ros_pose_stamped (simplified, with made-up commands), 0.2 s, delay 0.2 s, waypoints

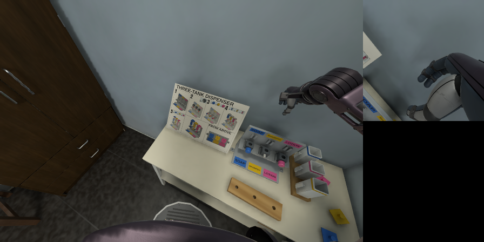R 510 -333 375, 3 -15 -99, 98 -18 6, 39, tips 13 14 105, 20 65 105, 5 65 106, -8 34 55, -18 33 50. Base. Head 7 52. Camera 128 13 728, 61 7 -79, 12 -99 0
pose: {position: {x: 0.5100, y: -0.3326, z: 0.3752}, orientation: {x: 0.768, y: 0.636, z: -0.036, w: 0.066}}
gripper: {position: 0.0388}
thumb: {thumb_x: 0.0126, thumb_y: 0.0136, thumb_z: 0.1045}
index: {index_x: 0.0198, index_y: 0.0650, index_z: 0.1053}
middle: {middle_x: 0.0048, middle_y: 0.0651, middle_z: 0.1055}
ring: {ring_x: -0.0081, ring_y: 0.0337, ring_z: 0.0554}
little: {little_x: -0.0182, little_y: 0.0330, little_z: 0.0500}
base: {forward: 0.0000, left: 0.0000, turn_left: 0.000}
head: {pan: 0.117, tilt: 0.910}

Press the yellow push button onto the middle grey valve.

pose: {position: {x: 0.5075, y: -0.3384, z: 0.3744}, orientation: {x: 0.769, y: 0.635, z: -0.034, w: 0.065}}
gripper: {position: 0.0392}
thumb: {thumb_x: 0.0125, thumb_y: 0.0137, thumb_z: 0.1045}
index: {index_x: 0.0207, index_y: 0.0654, index_z: 0.1053}
middle: {middle_x: 0.0047, middle_y: 0.0649, middle_z: 0.1055}
ring: {ring_x: -0.0081, ring_y: 0.0337, ring_z: 0.0555}
little: {little_x: -0.0180, little_y: 0.0331, little_z: 0.0494}
base: {forward: -0.0406, left: -0.1168, turn_left: -0.002}
